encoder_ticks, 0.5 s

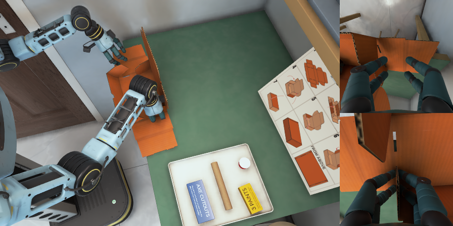R joints 31 -9 -38 62 8 -85 -44, 501 12 20, 13 2 -99, 14 99 4, 0, tips 18 -5 130, 19 7 130, -19 8 130, -19 -5 129. L joints -6 24 6 108 38 -79 -96, 456 301 62, 38 -24 -90, 18 97 -18, 36, tips 18 27 131, 19 -26 131, -19 -26 131, -19 26 132. Torso joints 764. Base. Camera 411 -405 901, 14 41 -90, 92 -40 -4
2402,1942,1617,2752,2143,1076,1549,0,18,-5,130,19,7,130,-19,8,130,-19,-5,129,1976,2318,2117,3272,2480,1146,952,36,18,27,131,19,-26,131,-19,-26,131,-19,26,132,764,0,0,2048

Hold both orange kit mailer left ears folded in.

2403,1940,1617,2732,2142,1089,1550,0,18,15,119,19,-22,112,-19,-20,113,-19,21,113,1993,2330,2122,3293,2486,1108,969,46,19,33,131,19,-33,131,-19,-33,131,-19,33,132,763,0,0,2048
